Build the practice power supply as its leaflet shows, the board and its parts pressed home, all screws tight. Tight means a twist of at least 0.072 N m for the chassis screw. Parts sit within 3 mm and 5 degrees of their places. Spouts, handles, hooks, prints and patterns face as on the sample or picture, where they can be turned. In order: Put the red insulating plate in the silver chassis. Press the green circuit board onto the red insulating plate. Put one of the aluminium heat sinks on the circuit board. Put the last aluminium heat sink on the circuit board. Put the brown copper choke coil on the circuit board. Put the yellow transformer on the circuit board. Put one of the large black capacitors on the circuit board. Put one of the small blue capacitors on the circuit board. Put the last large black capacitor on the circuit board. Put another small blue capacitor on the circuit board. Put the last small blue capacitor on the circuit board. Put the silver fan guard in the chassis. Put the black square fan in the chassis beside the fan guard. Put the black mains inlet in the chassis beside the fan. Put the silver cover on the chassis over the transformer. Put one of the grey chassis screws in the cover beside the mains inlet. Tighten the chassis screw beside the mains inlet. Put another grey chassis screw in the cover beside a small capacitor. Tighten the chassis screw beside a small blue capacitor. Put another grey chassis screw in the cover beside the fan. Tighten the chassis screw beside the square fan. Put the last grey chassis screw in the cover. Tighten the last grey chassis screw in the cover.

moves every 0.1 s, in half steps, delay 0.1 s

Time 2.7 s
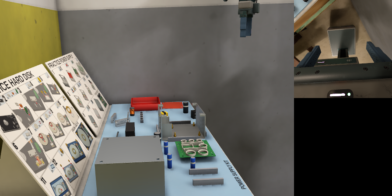C514 R598511551501600501547499588110e665420503

hold
B504500505
B515500518
B529501537
R494502501 B542502555
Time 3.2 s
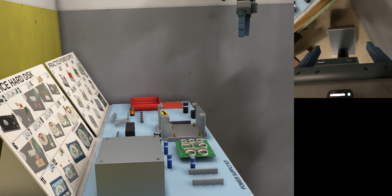C514 R594511550500600501544499590110e663420504

B551503565
B556503568
R498500499 B555503567
B549503561
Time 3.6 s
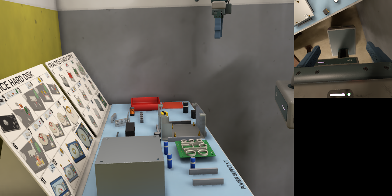C514 R565511541500600501527499596110e644420508

B539502549
B525501531
R503498502 B511501512
R505498504
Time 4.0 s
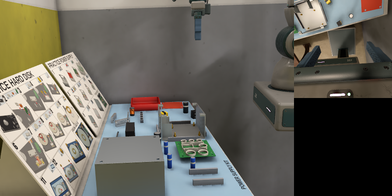C514 R546511532501600501514499599110e626420510

hold
hold
hold
hold
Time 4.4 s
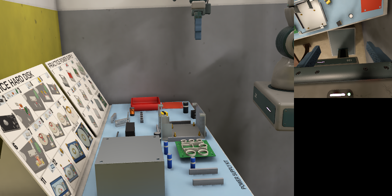C514 R547511532500600501515499599110e626420510

R500500500
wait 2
R497488510500512503500 B500500500
R490478523501528506496
R482488544501546508500
